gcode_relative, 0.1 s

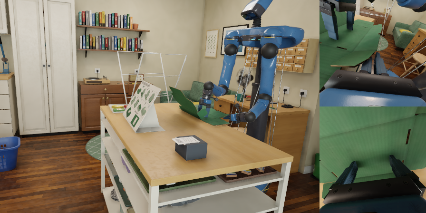R 470 19 849, 15 0 -99, 1 100 0, 94. L 323 120 843, 15 -96 -26, -99 -15 0, 13. Base. Camera 1486 1577 1309, -38 -90 -22, -93 38 5

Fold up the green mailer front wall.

T1 G91 G1 X0.0 Y0.0 Z0.0 A0.0 B0.0 C0.0 S94.0
T2 G91 G1 X6.4 Y0.4 Z10.9 A-0.1 B0.3 C-0.5 S12.3
